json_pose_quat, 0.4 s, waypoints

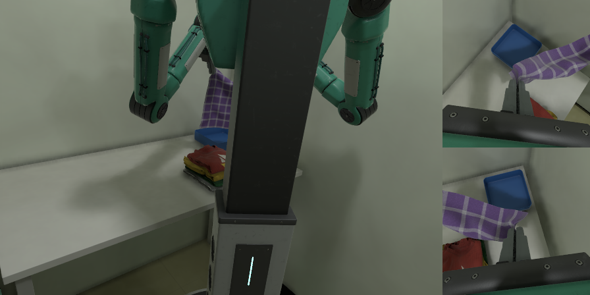R 566 -135 364, 49 19 -85, 47 -88 7, 2. L 548 75 401, 50 -19 -84, -46 -88 -7, 2. Base. Camera -744 168 603, 92 -11 -38, -9 -99 9
{"right": {"position": [0.566, -0.135, 0.364], "rotation": [0.031, -0.931, -0.241, -0.271], "gripper": 0.002}, "left": {"position": [0.548, 0.075, 0.401], "rotation": [0.033, 0.930, -0.238, 0.277], "gripper": 0.002}, "base": [0.000, 0.000, 0.000]}

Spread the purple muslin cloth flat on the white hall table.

{"right": {"position": [0.567, -0.135, 0.366], "rotation": [0.032, -0.931, -0.244, -0.269], "gripper": 0.000}, "left": {"position": [0.547, 0.076, 0.401], "rotation": [0.031, 0.931, -0.238, 0.274], "gripper": 0.000}}
